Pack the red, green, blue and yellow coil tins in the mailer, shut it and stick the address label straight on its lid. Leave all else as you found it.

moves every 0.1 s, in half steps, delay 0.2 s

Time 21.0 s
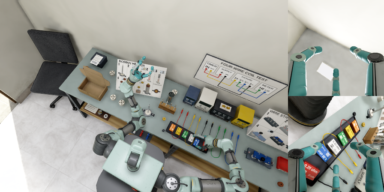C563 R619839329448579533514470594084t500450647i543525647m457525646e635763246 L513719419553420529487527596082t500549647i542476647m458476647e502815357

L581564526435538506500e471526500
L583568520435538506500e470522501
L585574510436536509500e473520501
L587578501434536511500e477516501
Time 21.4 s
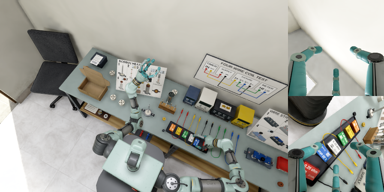C563 R619839329448579533514470594084t500450647i543525647m457525646e635763246 L527729426563435543506559580082t500549647i542476647m458476647e497820356

L588584492435534514500e483512500
L586588484434534515500e482510505
L586592474434534518500e486508503
L583596464435532521500e480506508
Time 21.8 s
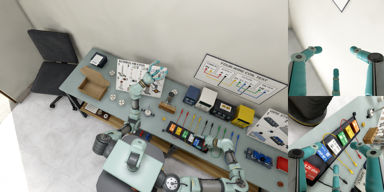C563 R619839329448579533514470594084t500450647i543525647m457525646e635763246 L543743427576457549515585550082t500549647i542476647m458476647e493823356

L579600452435532524500e483504508
L574602444439530526500e468504519
L568604433439530529500e454502532
L562604426440528531500e451496539
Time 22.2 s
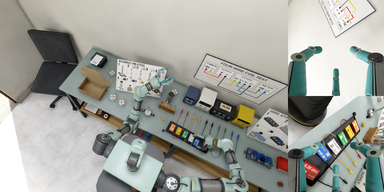C563 R619839329448579533514470594084t500450647i543525647m457525646e635763246 L558760421588485544511599512082t500549647i542476647m458476647e490825356

L553606415439528536500e461490536
L543606408441526540500e476488527
L534604400443526544500e485486521
L525600396448524544500
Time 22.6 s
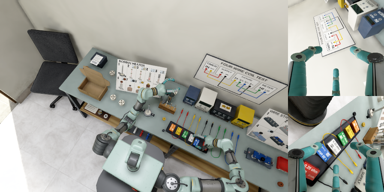C563 R619839329448579533514470594084t500450647i543525647m457525646e635763246 L570779409595514529492597476082t500549647i542476647m458476647e483825361

L512594397451524547500
L501588399456522547500
L491578404461520546500
L484570409466518542500
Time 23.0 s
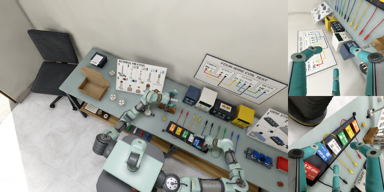C563 R619839329448579533514470594084t500450647i543525647m457525646e635763246 L575798391590544506464580451082t500549647i542476647m458476647e481824364

L480560419472516541500
L476552428476516539500
L475542437481514535500
L474536446484512530500
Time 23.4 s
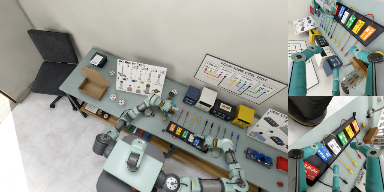C563 R619839329448579533514470594084t500450647i543525647m457525646e635763246 L573812375575565486441556442082t500549647i542476647m458476647e481822366

L476528454487510525500
L477524463490508522500
L484514477494506515500
L491506489
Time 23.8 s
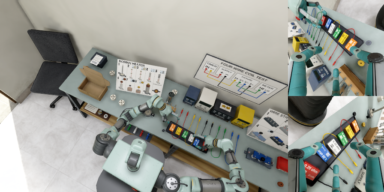C563 R619839329448579533514470594084t500450647i543525647m457525646e635763246 L569819365560576474428537442082t500549647i542476647m458476647e481820368

hold
hold
hold
hold
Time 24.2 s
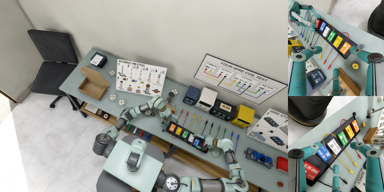C563 R619839329448579533514470594084t500450647i543525647m457525646e635763246 L567821362554579471424531443082t500549647i542476647m458476647e481818369

L497496498
hold
hold
L497496498
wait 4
L498496496499504497500
L500496493501506496500
L501496488500510493500
L501496484500512493500e499500502
